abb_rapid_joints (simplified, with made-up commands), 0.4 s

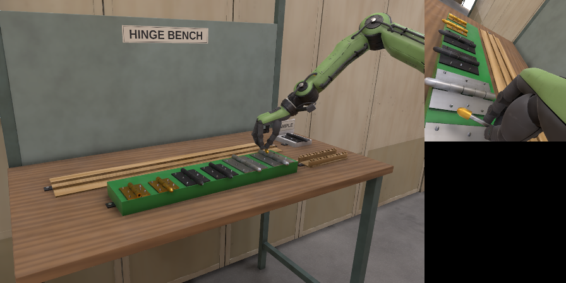R joints -41 125 100 -5 121, 557 -405 89, 16 2 -99, 98 9 16, 2, tips 15 38 124, 24 53 126, 7 55 125, -10 42 56. Torso joints 651. Base. Camera 709 686 431, 2 -96 -29, -100 -3 2
MoveAbsJ [-41.1,124.6,99.9,-5.0,121.3], v10, fine, tool0;
g_MoveTo 1.6;
Set_thumb [15.4,37.6,124.4];
Set_index [24.2,53.4,126.1];
Set_middle [6.6,54.8,124.8];
Set_ring [-9.8,42.3,56.0];
Set_torso [651.4];
Set_base [0.0,0.0,0.0];

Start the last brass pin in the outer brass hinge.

MoveAbsJ [-41.2,125.0,100.0,-5.2,121.7], v600, fine, tool0;
g_MoveTo 0.0;
Set_thumb [17.0,48.3,121.1];
Set_index [22.6,46.2,123.1];
Set_middle [6.2,51.7,123.6];
Set_ring [-9.8,42.4,56.0];
Set_base [88.6,9.4,12.4];
